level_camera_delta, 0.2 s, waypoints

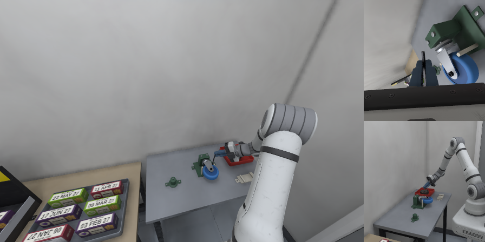R 219 574 548, -79 52 33, 44 85 -31, 5. Camera 744, 0 52 86, 100 0 0

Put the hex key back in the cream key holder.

R541505485433561517495
